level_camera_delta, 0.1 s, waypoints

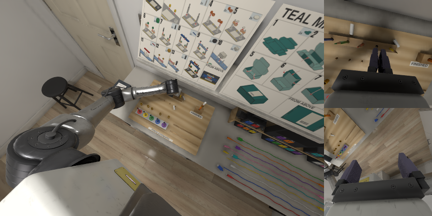R 348 218 -143, 0 100 0, 50 0 -87, 94. L 93 692 397, 21 90 37, 87 0 -49, 6. Base. Head 37 69. Camera 814, 0 93 36, 100 0 0

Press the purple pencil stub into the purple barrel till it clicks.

R500499500500499500500 L471476434500500500494 B500500500 E496499
